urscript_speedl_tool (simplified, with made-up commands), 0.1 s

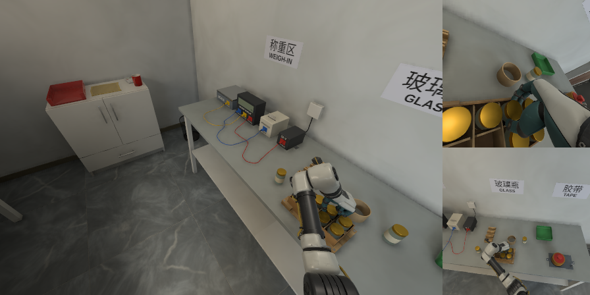R 421 628 372, 0 100 -2, 99 0 -10, 37, tips 16 19 124, 24 72 125, 7 71 126, -10 43 56, -22 42 50. Base. Camera 705, 0 65 76, 100 0 0

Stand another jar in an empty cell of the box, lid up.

speedl(in_tool([0.004, 0.004, 0.003, 0.00, 0.00, 0.00]), a=5)
rq_move(195)
set_thumb([-0.013, -0.089, 0.020])
set_index([0.006, 0.040, 0.010])
set_middle([0.001, 0.039, 0.012])
set_ring([0.000, 0.000, 0.000])
set_little([0.000, 0.000, 0.000])
set_base([0.000, 0.000, 0.00])
